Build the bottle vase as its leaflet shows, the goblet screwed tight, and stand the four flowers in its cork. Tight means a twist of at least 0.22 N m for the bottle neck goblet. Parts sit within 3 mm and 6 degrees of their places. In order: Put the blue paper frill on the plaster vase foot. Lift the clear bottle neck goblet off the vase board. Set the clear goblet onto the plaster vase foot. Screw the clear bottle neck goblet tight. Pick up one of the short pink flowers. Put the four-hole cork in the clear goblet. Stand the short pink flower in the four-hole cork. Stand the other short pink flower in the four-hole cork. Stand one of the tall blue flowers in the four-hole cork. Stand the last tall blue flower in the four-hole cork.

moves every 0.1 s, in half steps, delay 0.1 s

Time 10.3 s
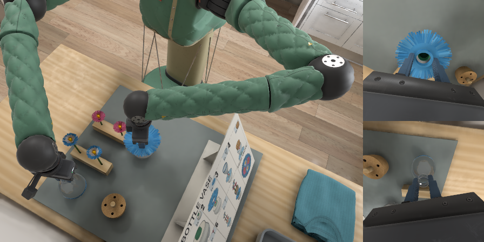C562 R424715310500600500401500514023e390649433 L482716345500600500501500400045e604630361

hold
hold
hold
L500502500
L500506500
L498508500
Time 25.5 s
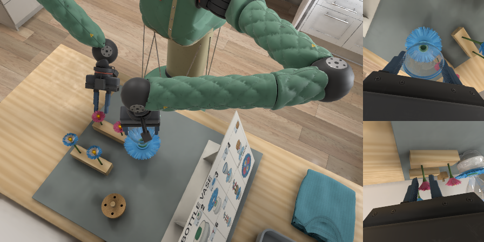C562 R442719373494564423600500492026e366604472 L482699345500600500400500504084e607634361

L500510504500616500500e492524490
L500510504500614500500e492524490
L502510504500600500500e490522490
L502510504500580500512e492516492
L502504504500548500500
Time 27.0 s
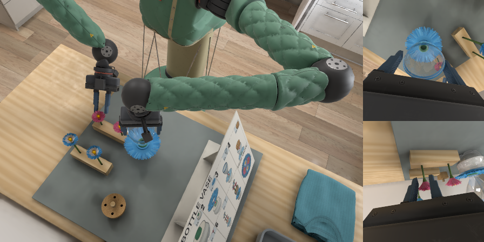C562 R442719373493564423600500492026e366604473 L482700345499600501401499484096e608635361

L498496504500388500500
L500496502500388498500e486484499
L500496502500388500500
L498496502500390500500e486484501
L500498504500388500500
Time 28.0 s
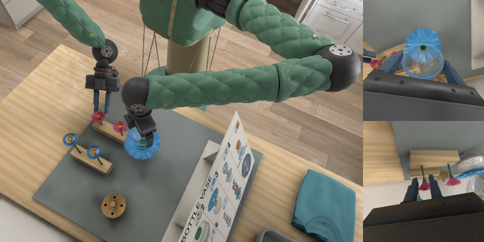C562 R442719373494564423600500492026e366604473 L482699345500600499566500425096e606624364

L498496504500384500500
L500496504500384500500e482480501
L500498502500384500500
L500496502500382500500e480476503
L500498504500384500500
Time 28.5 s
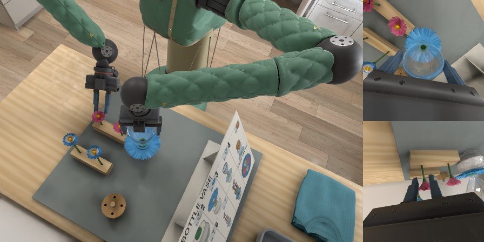C562 R442719373493564423600500492026e366604472 L482700345501600500598499521096e604618365

L500496504500384500500e480474505
L500498504500390500500e484488499
L498494504500402500500e495532484
L500498502500424500474e501552478
L502498500500460500500
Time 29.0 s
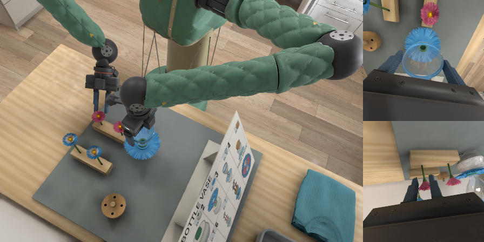C562 R442719373493564423600500492026e366604473 L482700345501600501542499591090e605620365

hold
L498496506
hold
hold
L500496502500500500500
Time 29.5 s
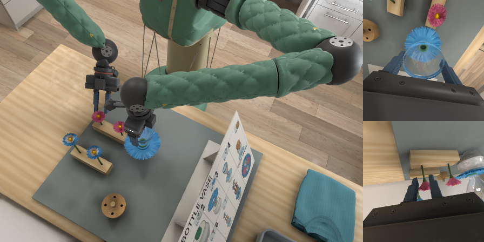C562 R442719373494564423600500492026e366604473 L482699345501600500537500593084e605620365

L500496502
hold
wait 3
L498494504
hold
hold
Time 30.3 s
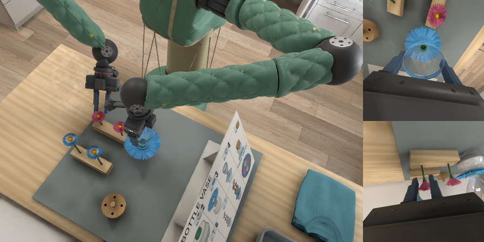C562 R442719373494564423600500492026e366604473 L482699345501600500537499593084e605620365

L500502504
L500506504500504500500
L500508504500532500500
L498508504500564500500
L500508504500592500500e493526486
L500508502502608500500e495524488
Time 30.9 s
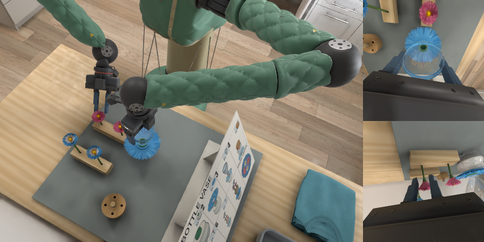C562 R442719373494564423600500492026e366604472 L482700345501600499571500571084e605623364

L500508502502616500500e495526488
L500508504500618500500e497530488
L500508506500618500500e497530488
L500508504500614500500e495528488
L500508504502612500500e495528488
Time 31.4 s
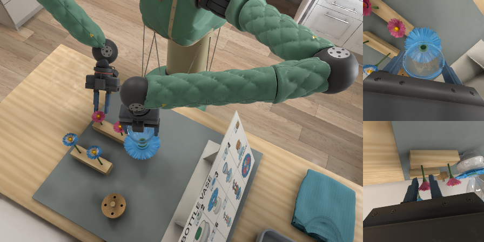C562 R442719373493564423600500492026e366604473 L482700345500600499597499475084e606628362

L500508504502612500500e495526488
L500508504502612500500e498524490
L502508504502614500500e496524490
L502508504500614500500e496528490
L502508504500614500500e496526490
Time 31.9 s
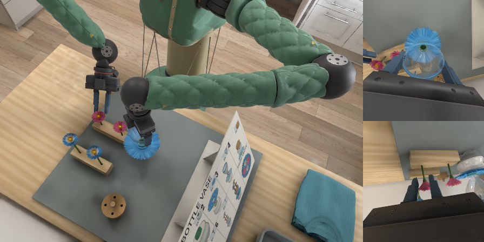C562 R442719373493564423600500492026e366604472 L482700345499600499529499404084e607633361

L502508504500610500500e490524490
L502508504500612498500e492522490
L502508504500612498500e490520490
L502508504500612498500e490520490
L502508504500612498500e490522490
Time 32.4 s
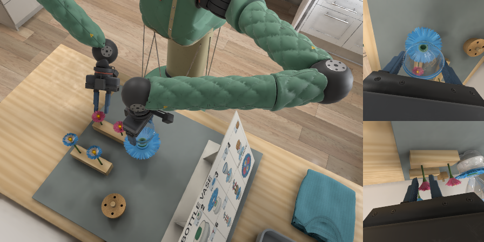C562 R442719373494564423600500492026e366604472 L482700345499600500435499424084e608637360

L502508502500612498500e490522490
L502508502500610498500e492516492
L502508502500614498500e492516492
L502508502500612498500e488520491
L502508502500612498500e490520490
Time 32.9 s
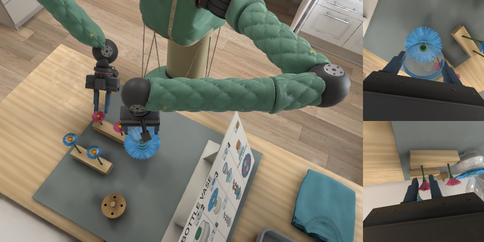C562 R442719373493564423600500492026e366604472 L482700346499600501400499505084e608639359

L502508502500612498500e490520490
L502508502500608498500e490516492
L502508502500600498500e490516492
L502508502500584498512e490514492
L502502502500550498500e490506494
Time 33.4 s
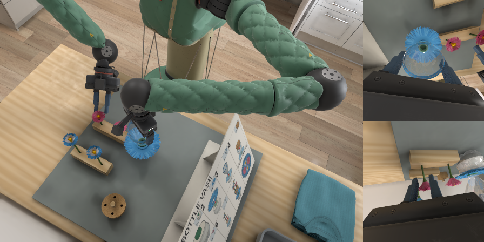C562 R442719373494564423600500492026e366604472 L482700345500600501451499587084e608643358

L502496502498514498500
L500496502498472500500
L498500504500438500500
L500508504500412500500e490498496
L500510504500396500500e490492498
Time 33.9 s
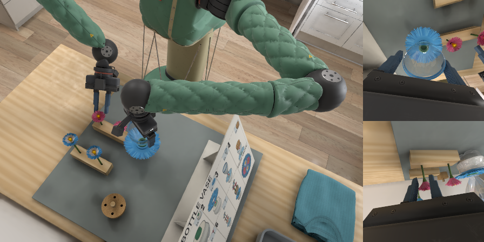C562 R442719373493564423600500492026e366604473 L482701345500600501426499568096e608642359

L500510504500390500500e492494498
L500512504500388500500e490500496
L498512502500390500500e490498496
L498512502500388500500e490498496
L500512502500390500500e490498496
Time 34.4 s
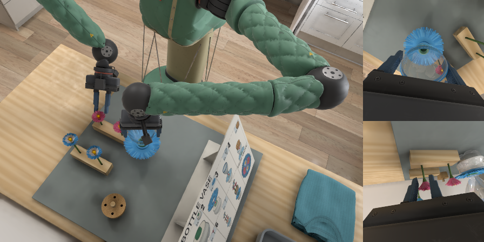C562 R442719373493564423600500492026e366604473 L482705345499600501401499484096e608641359

L500512504500390500500e490498496
L500512504500388500500e488498497
L498510504500388498500e486498495
L498510502500390500500e486500495
L500512502500390500500e488496497
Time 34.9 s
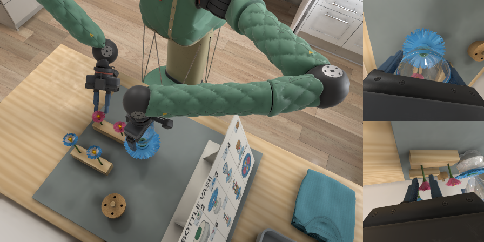C562 R442719373493564423600500492026e366604473 L482709345499600500461500408096e607639359

L500512502500390500500e488496497
L500512504500390500500e484498495
L500512504500392500500e486498495
L500510504500398500500e486494497
L500508502500410500474
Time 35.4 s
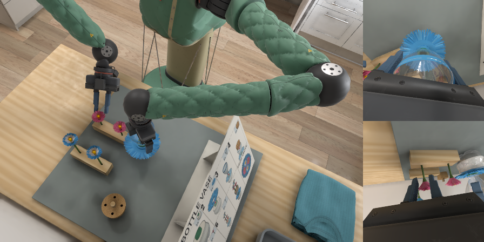C562 R442719373493564423600500492026e366604473 L482713345500600499563500422096e606637360

L498504502500440500500
L500504504500472500500
L500504504
hold
hold
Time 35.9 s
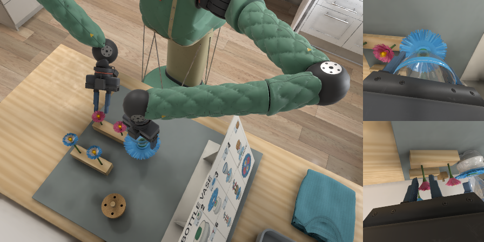C562 R442719373493564423600500492026e366604473 L482714345500600499582499443084e606637359

L500516504
L500526504500506500500
L502528504500530500500
L502526502500556500500e490516492
L502524502500582500500e490518492
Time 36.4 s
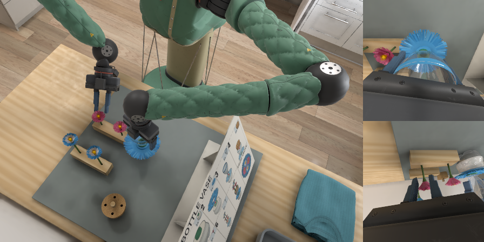C562 R442719373493564423600500492026e366605472 L482714345499600499569500428084e606638359

L502522504500600498500e492518492
L502522504500608498500e492520492
L500522504500610498500e490524490
L502522504500608498500e492524490
L502522504500608498500e494518492
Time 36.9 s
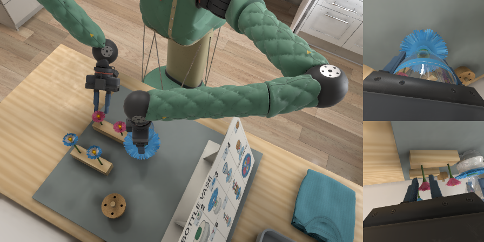C562 R442719373494564423600500492026e366605472 L482714345499600500485499401084e607640359

L502522504500610498500e492520492
L502522504500606500500e492522492
L502522506500608500500e492522492
L502522506500608498500e494518492
L502522504500608498500e494520492
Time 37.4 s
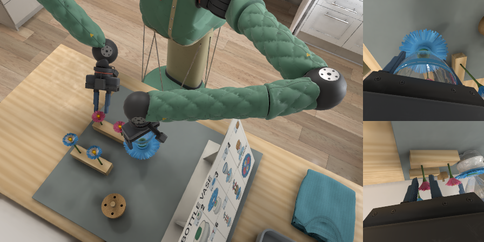C562 R442719373493564423600500492026e366605472 L482715345499600501410499457084e607642358

L502522504498606500500e492520492
L502520506498606500500e490520492
L502520506500606500500e490520492
L502520504500592500500e494518494
L502520504500576500500e496518494
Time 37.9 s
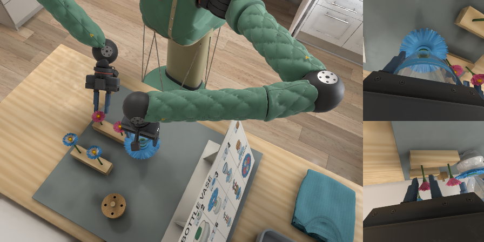C562 R442719373493564423600500492026e366605472 L482715345500600501410499544084e606644358

L504520506500560500500e494516494
L504520506500546500500
L504520504500528500500
hold
L502520502
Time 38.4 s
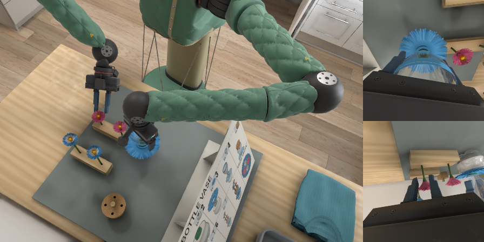C562 R442719373493564423600500492026e366604472 L482715346500600501429499571084e607645358

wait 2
L502524502
L502526502500504500500
L504528502500512500500
L504528502500522498500
L504526502502528498500
L502526502502526500500
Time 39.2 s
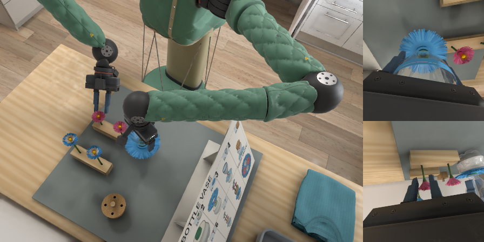C562 R442719373493564423600500492026e366605472 L482715345500600500436500577084e607646357

L502526502502524500500
L502526502502520500500
L502526502500514500500
hold
hold
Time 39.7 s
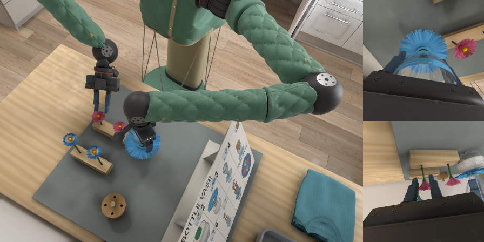C562 R442719373493564423600500492026e366605472 L482715345500600500447500585084e607647357

L502510504502504498514e490500496
L502498504e494494498
L500496504
L500492504
L502474506
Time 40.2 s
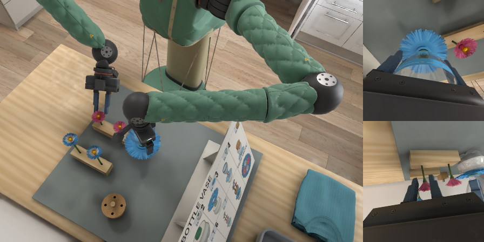C562 R442719373494564423600500492026e366604473 L482715345501600501448499586098e607645358

L502452506
L500440504
L498436502
L498436502e494476502
L498436502
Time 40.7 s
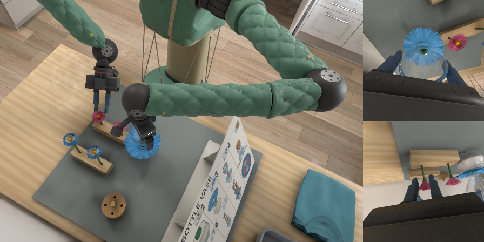C562 R442719373493564423600500492026e366604473 L482704345500600501449499586098e607642359

L498436496500498500500
L493440484500492500500
L480454453500472500500e466482492
L467472423500446500500e447480486
L460488408500420500500e437486483
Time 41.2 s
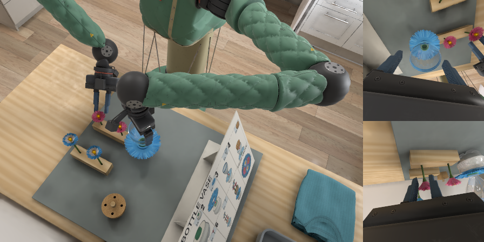C562 R442719373493564423600500492026e366604473 L479688338500600501438499578098e603635359

L460496406500402500460e437490483
L462502408500396498460e429492481
L464506408498394498460e427496481
L464520409498392500460e425502481
L466532413498392500462e425508481
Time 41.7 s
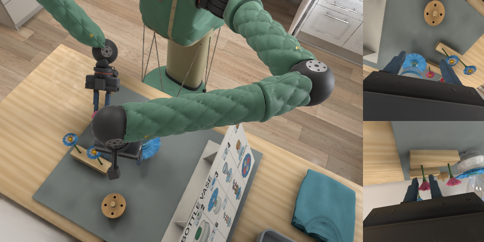C562 R442719373493564423600500492026e366604473 L470689313500600502400500501062e588632355

L469552421498394500500e427516481
L471568433498396500500e431524481
L480584451498406500500e443532482
L487592467498418500500e453536484
L493578484498448500500
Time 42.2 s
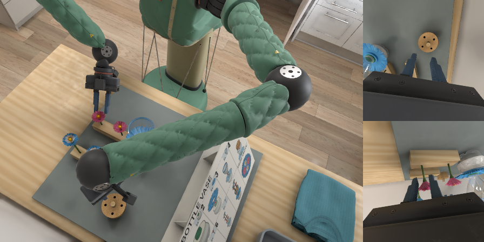C562 R442719373493564423600500492026e366604473 L463704296499600501433500426035e577635352

L498554496498476500500
L500526502
hold
L500496504500500500500
hold
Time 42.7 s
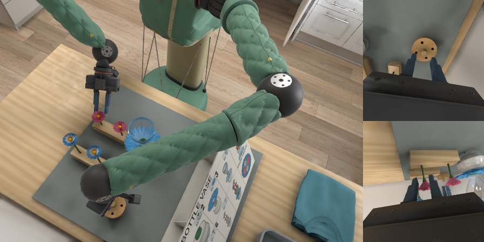C562 R442719373493564423600500492026e366604473 L462717293499600500453500412035e575639351

R498500500 L498500502
R498510490 L498514500
R497520480 L500530498
R497524474 L500538498
R497522474e507528472 L500536500e478522493
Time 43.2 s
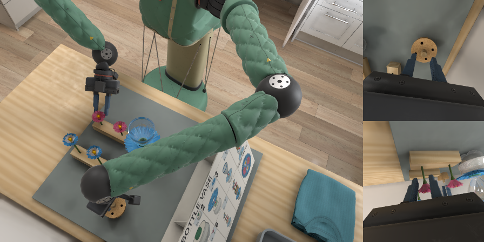C562 R442721371494564423600500492026e366607471 L462720293499600501453500412035e574641350

R497518478 L498530504
R497514482 L500522506
L500512504
R500500498
hold
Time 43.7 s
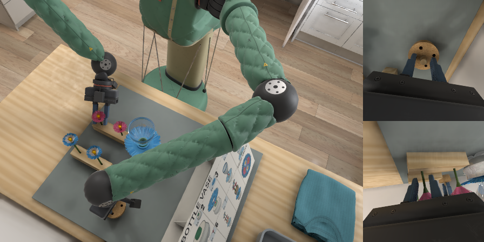C562 R441726365493564423600500492026e367611466 L462728293499600501453500412035e573644350

R500498502500500500474 L500498504500500500466
hold
hold
hold
hold
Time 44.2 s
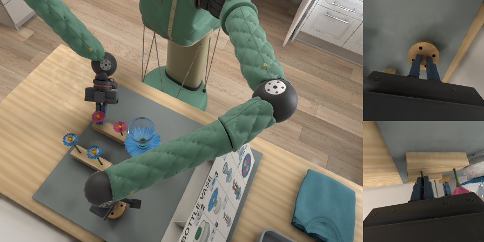C562 R441726364493564423600500492005e367611466 L462728293499600501453500412015e573644350

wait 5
R498496504
hold
hold
L500474502
L500448504
